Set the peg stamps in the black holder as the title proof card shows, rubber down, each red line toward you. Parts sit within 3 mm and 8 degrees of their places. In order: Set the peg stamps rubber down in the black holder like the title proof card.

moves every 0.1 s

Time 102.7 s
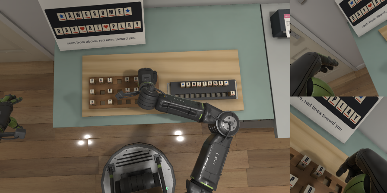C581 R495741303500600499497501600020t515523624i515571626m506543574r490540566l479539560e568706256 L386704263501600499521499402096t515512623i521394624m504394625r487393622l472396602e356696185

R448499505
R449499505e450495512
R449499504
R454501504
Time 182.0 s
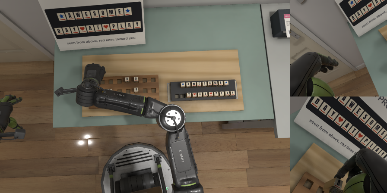C581 R449731305500600500497500600005t515532624i516559626m506544569r490540561l479540555e522694260 L386704263501600499521499402096t515512623i521394624m504394625r487393622l472396602e356696185

R550493492
R551499491m500500497r500501497l500501498
R551499491e549501500
R552500491m500500497r500501498l500501498e550499496
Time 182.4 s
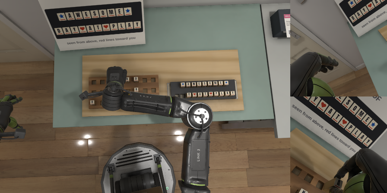C581 R471730301499600501496499600005t515532624i516559626m506544565r490541558l478541553e544694262 L386704263501600499521499402096t515512623i521394624m504394625r487393622l472396602e356696185

R552500491
R552500491
R551500491m500501498r500501499l500501499
R550500491
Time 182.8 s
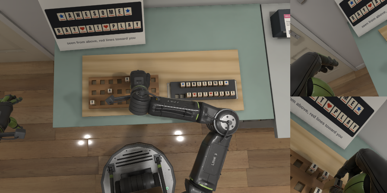C581 R493731298499600501496499600006t515532624i516559626m507545563r490541557l478541551e566696257 L386704263501600499521499402096t515512623i521394624m504394625r487393622l472396602e356696185

R550499491
R551499491r499501499
R551499492
R551499492
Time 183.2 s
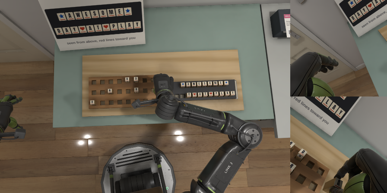C581 R516731294500600501496499600006t515532624i516559626m507545562r490542556l478542551e586698246 L386704263501600499521499402096t515512623i521394624m504394625r487393622l472396602e356696185

R550500491
R549504491
R547509492
R539515493
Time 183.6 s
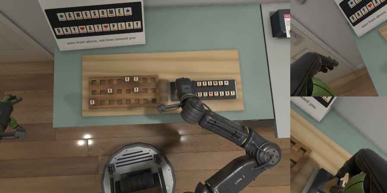C581 R537734290500600501496499600006t515532624i516559626m507545562r490542556l478542551e602701230 L386704263501600499521499402096t515512623i521394624m504394625r487393622l472396602e356696185

R529520494
R515519497
R505514499
R501507499
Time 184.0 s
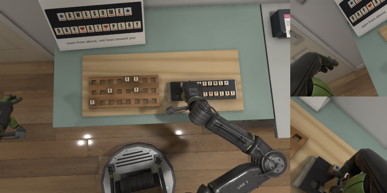C581 R543742289500600501496499600006t515532624i516559626m507545562r490542556l478542551e607703222 L386704263501600499521499402096t515512623i521394624m504394625r487393622l472396602e356696185

hold
R500499499
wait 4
R499499499
hold
hold
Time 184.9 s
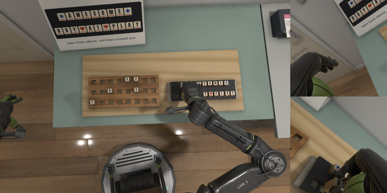C581 R543742289500600501497499600006t515532624i516559626m507545562r490542556l478542551e607703222 L386704263501600499521499402096t515512623i521394624m504394625r487393622l472396602e356696185

hold
R500501499
R500503500t503515495r500501500
R500504500
R500504500
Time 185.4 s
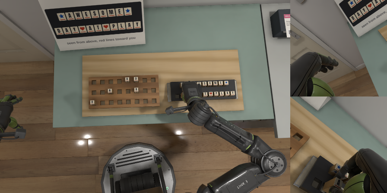C581 R542743290500600501497499600006t516532624i516559626m507545562r490543556l478542551e607703223 L386704263501600499521499402096t515512623i521394624m504394625r487393622l472396602e356696185

R500505500
R500505499
R500504499
R500504499
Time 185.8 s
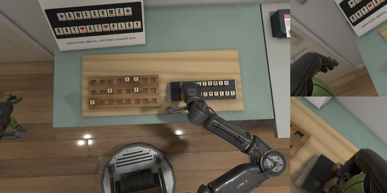C581 R542746290500600501496499600006t516532624i516559626m507545562r490543556l478542551e607704222 L386704263501600499521499402096t515512623i521394624m504394625r487393622l472396602e356696185

R500505499
R500505499
R500504499
R500504499
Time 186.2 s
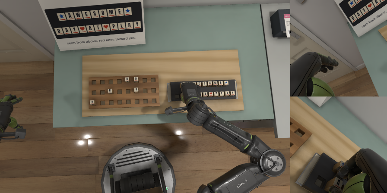C581 R542748290500600501497499600006t516532624i516559626m507545562r490543556l478542551e607705222 L386704263501600499521499402096t515512623i521394624m504394625r487393622l472396602e356696185

R500503499
R500501499t501515496i503484494
hold
hold
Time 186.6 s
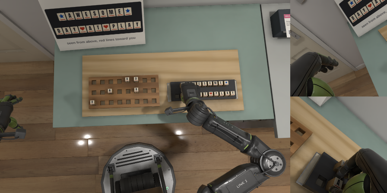C581 R542749290500600501497499600006t515531624i517559626m507545562r490543556l478542551e607705222 L386704263501600499521499402096t515512623i521394624m504394625r487393622l472396602e356696185

R500501499t501508498i501492498
Rt501500500i499500500
Rt500498500i499503500
Rt500496500i499504500
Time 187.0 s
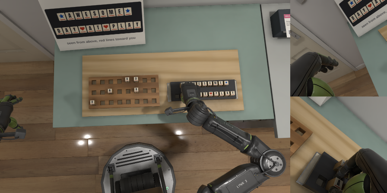C581 R542749290500600501497499600008t516530625i516561626m507545562r490543556l478542551e607705222 L386704263501600499521499402096t515512623i521394624m504394625r487393622l472396602e356696185

R500499500t500491499i499512499m500500502r500499502l500499501
R500496500m500497504r500500504l500500503
R499489500t500496500i500507500m500499505r500499504l500499503
R496483501i500501500m500500506r500498507l501498506
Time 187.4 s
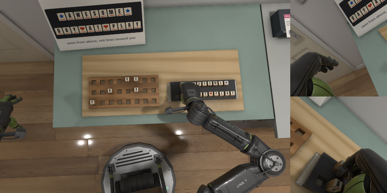C581 R542748290500600501497499600021t515522624i515572625m507543566r490542559l478541553e607705223 L386704263501600499521499402096t515512623i521394624m504394625r487393622l472396602e356696185

R483481505m500500506e490493518
R468481510m500500506l500500503
R456487515m500499504r500500502l500500502
R450495517m500500502
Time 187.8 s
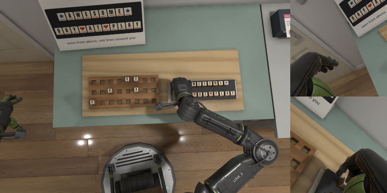C581 R530741294500600501496499600020t515523624i515571625m507543573r490540565l478540558e598703235 L386704263501600499521499402096t515512623i521394624m504394625r487393622l472396602e356696185

R448499517
R449499517
R449499516l501500501
R451499516e455497527
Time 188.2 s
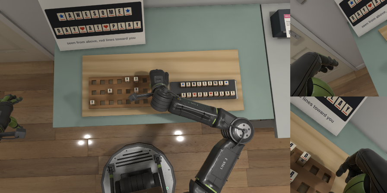C581 R507741302500600500497500600020t515523624i515571625m507543574r490540566l478539559e579703251 L386704263501600499521499402096t515512623i521394624m504394625r487393622l472396602e356696185

R455501515e458498521
R462504512m500500501e463499516
R475508507e476502509
R489509504e488504504
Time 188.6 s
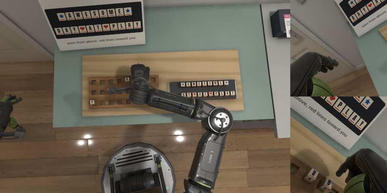C581 R490743308500600500497500600020t515523624i515571625m507543574r490540566l479539560e563703258 L386705263501600499521499402096t515512623i521394624m504394625r487393622l472396602e356696185

R497506501e497504501
Re500502500
hold
hold
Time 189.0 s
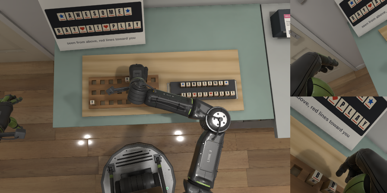C581 R489745308500600500497500600020t515523624i515571625m507543574r490540566l479539560e562704259 L386704263501600499521499402096t515512623i521394624m504394625r487393622l472396602e356696185

hold
hold
R502499499
hold
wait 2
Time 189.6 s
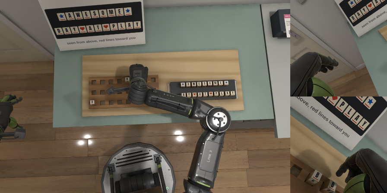C581 R489745308500600500497500600020t515523624i515571625m507543574r490540566l479539560e562704258 L386704263501600499521499402096t515512623i521394624m504394625r487393622l472396602e356696185

R501505499t500505500i500495500
R501511499
R501512499t500505500i500495500
R501509499500500500500t500505500i500495500
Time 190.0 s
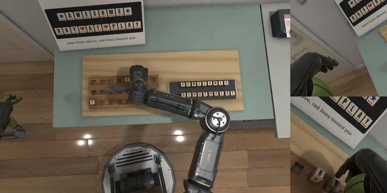C581 R489749308500600500497500600013t516527624i515566625m507543574r490540566l479539560e562706258 L386704263501600499521499402096t515512623i521394624m504394625r487393622l472396602e356696185

R501505499i500495500
Rt499504500i500495500
Rt499504500i500495500
R501498499t499502500
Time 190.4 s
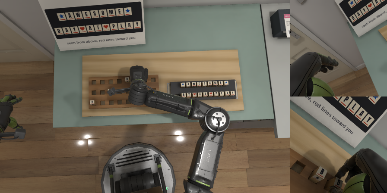C581 R489750308500600500497500600007t515531625i515562626m507543574r490540566l479539560e562707258 L386704263501600499521499402096t515512623i521394624m504394625r487393622l472396602e356696185

R501492500t501505498i501494498m500500499l500500499
R501483500t502510496i502490496m500500497r500500497l500500497
R502470499t502515495i502486495
R506461497m500500497r500500497
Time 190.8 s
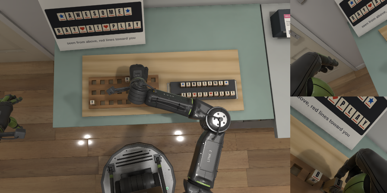C581 R489743308500600500497500600005t516532624i516560625m507543572r490540563l479539557e562703258 L386705263501600499521499402096t515512623i521394624m504394625r487393622l472396602e356696185

R520463492m500500497r500500497l501501498
R534470486m500500497l501501498
R544483482m500500497r500500497l501501498e540493482
R548495481m500500497r500501497l500500498e544497477
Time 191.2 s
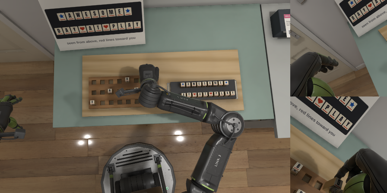C581 R502731303500600501497499600005t516532624i516560625m507543569r490540561l479540555e574698253 L386704263501600499521499402096t515512623i521394624m504394625r487393622l472396602e356696185

R549499480
R549501480m500500497r500501497l500500498
R548504480
R547508481m500500497r500501498l500501498
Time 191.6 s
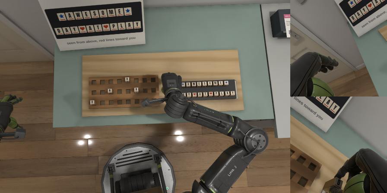C581 R523732294500600501496499600005t516532624i516560625m507544566r490541557l478541553e593700240 L386704263501600499521499402096t515512623i521394624m504394625r487393622l472396602e356696185

R539516484
R528522488
R515520493m500501499r500501499
R506515497
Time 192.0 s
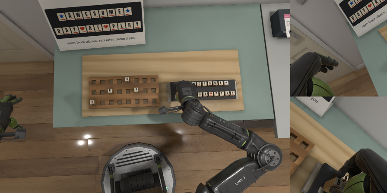C581 R536740289500600501496499600005t516532624i516560625m507544564r490542556l478541551e604703228 L386704263501600499521499402096t515512623i521394624m504394625r487393622l472396602e356696185

R501508499
hold
hold
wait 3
R499498499
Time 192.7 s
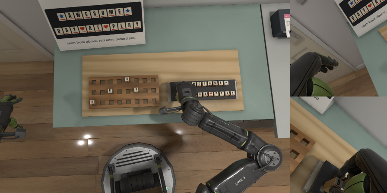C581 R537742289500600500497500600005t516532624i516560625m507545563r490543556l478541551e604704227 L386704263501600499521499402096t515512623i521394624m504394625r487393622l472396602e356696185

hold
R500499499
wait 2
R501500499
R501502499
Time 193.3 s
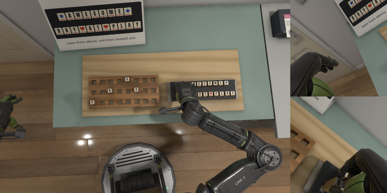C581 R537742289500600501497499600005t516532624i516560625m507545563r490543556l478541551e604704227 L386704263501600499521499402096t515512623i521394624m504394625r487393622l472396602e356696185

R500504500
R500505500
R500505499
R501504499
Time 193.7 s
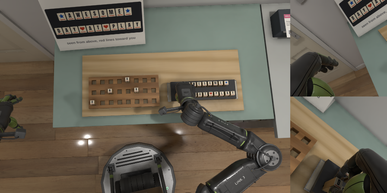C581 R537745289500600500496500600005t516532624i516560625m507545563r490543556l478541551e604704227 L386704263501600499521499402096t515512623i521394624m504394625r487393622l472396602e356696185

R501504499
R500505499
R500505499
R500504499
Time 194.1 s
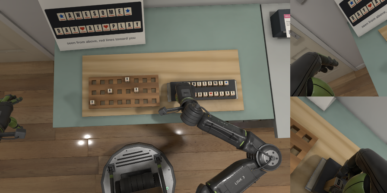C581 R537748289500600500497500600005t516532624i516560625m507545563r490543556l478541551e604705227 L386704263501600499521499402096t515512623i521394624m504394625r487393622l472396602e356696185

R500504499
R500504499
R500503499
hold
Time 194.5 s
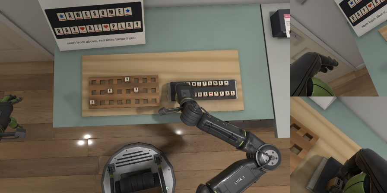C581 R537749289500600501497499600005t516532624i516560625m507545563r490543556l478541551e604706227 L386704263501600499521499402096t515512623i521394624m504394625r487393622l472396602e356696185

hold
Rt501509498i502491497
R500501499t500502500i500498500
Rt500498500i500502500
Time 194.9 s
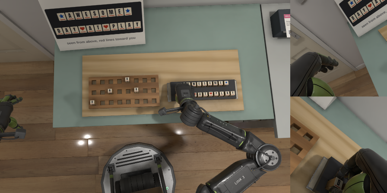C581 R537749289500600501497499600007t515531624i516561626m507545563r490543556l478541551e604706227 L386704263501600499521499402096t515512623i521394624m504394625r487393622l472396602e356696185

Rt500497500i499504500
R500498500t500494500i499507500m500500501r500500501l500500501
R500495500t500481500i500520500m500500504r500500503
R500489499t500481500i500521500m500499504r500499504l501498505
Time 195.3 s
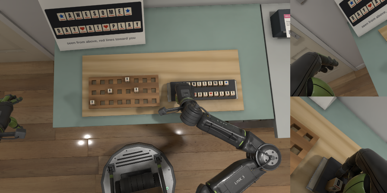C581 R537748289500600500497500600025t515519625i515574626m507544565r490542558l478541552e604706227 L386704263501600499521499402096t515512623i521394624m504394625r487393622l472396602e356696185

R501482499m499498508r500498507l500499503
R501469499i500506500m499499507r500499504l501497504e500489502
R501458496i500501500r499501503l501498503e499486501
R500451489m500501503r500500502l501499503e499485501
